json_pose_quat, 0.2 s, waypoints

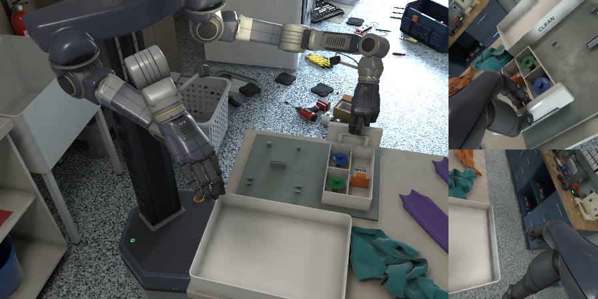R 588 -180 336, 0 0 -100, 100 0 0, 96, tips 15 -12 123, 21 106 124, 4 106 125, -13 107 122, -28 104 102. L 562 382 120, 1 2 -100, -56 83 1, 9, tips 15 -33 124, 24 -57 125, 6 -57 126, -10 -43 56, -22 -42 51. Base. Camera 1114 -493 970, -59 42 -68, 62 78 -6
{"right": {"position": [0.588, -0.180, 0.336], "rotation": [0.000, 0.707, 0.707, -0.001], "gripper": 0.096, "thumb": [0.015, -0.012, 0.123], "index": [0.021, 0.106, 0.124], "middle": [0.004, 0.106, 0.125], "ring": [-0.013, 0.107, 0.122], "little": [-0.028, 0.104, 0.102]}, "left": {"position": [0.562, 0.382, 0.120], "rotation": [0.007, -0.293, 0.956, 0.006], "gripper": 0.009, "thumb": [0.015, -0.033, 0.124], "index": [0.024, -0.057, 0.125], "middle": [0.006, -0.057, 0.126], "ring": [-0.010, -0.043, 0.056], "little": [-0.022, -0.042, 0.051]}, "base": [0.000, 0.000, 0.000]}

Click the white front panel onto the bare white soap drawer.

{"left": {"position": [0.565, 0.379, 0.118], "gripper": 0.000, "thumb": [0.017, -0.054, 0.117], "index": [0.022, -0.048, 0.122], "middle": [0.006, -0.047, 0.121], "little": [-0.021, -0.041, 0.051]}}
